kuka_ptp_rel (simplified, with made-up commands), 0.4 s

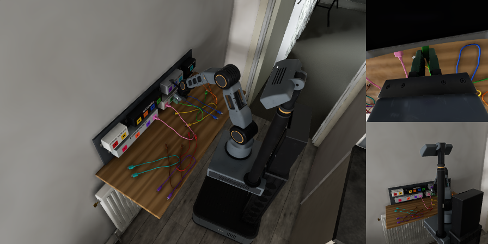R joints 22 24 111 17 21 -28, 533 -172 981, 42 -6 -90, -15 -99 0, 14. Torso joints 528. Base. Camera 35 859 2099, 26 -59 -76, -92 -40 0

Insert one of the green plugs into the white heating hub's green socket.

PTP_REL {A1 -0.23, A2 1.29, A3 -1.64, A4 -0.26, A5 -0.21, A6 0.44}
GRIP(0.5)
